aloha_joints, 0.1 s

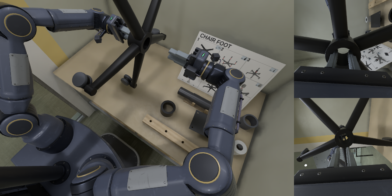R joints 36 51 45 61 37 84 -8, 580 -159 364, -1 100 0, 0 0 -100, 17. L joints -10 44 -17 72 80 87 139, 578 14 359, 1 -100 -3, 26 3 -97, 27. Torso joints 509. Base. Camera 221 -301 743, 36 27 -89, 57 -82 -2
[-0.174, 0.777, -0.298, 1.257, 1.402, 1.526, 2.428, 0.24, 0.623, 0.889, 0.791, 1.070, 0.641, 1.460, -0.148, 0.15, 0.509, 0.000, 0.000, 0.000]

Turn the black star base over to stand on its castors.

[-0.167, 0.782, -0.287, 1.255, 1.422, 1.539, 2.425, 0.32, 0.577, 0.879, 0.797, 1.149, 0.655, 1.354, -0.169, 0.15, 0.510, 0.000, 0.000, 0.000]
